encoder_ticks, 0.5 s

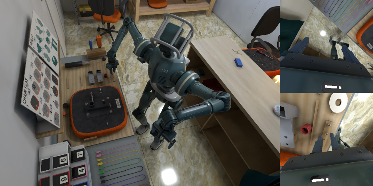R joints 62 114 -101 129 74 -54 103, 185 -458 65, 0 1 -100, -100 -9 0, 26. L joints -29 130 36 89 124 -91 21, 449 366 385, 0 0 -100, 0 -100 0, 110. Torso joints 449. Base. Camera 850 553 1277, -45 -43 -78, -75 66 7
2755,3350,893,3521,2891,1432,3225,26,1720,3522,2459,3063,3458,1013,2291,110,449,0,0,2048

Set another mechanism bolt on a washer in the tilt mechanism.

2745,3323,870,3504,2860,1456,3252,26,1720,3523,2459,3063,3458,1013,2291,110,449,0,0,2048
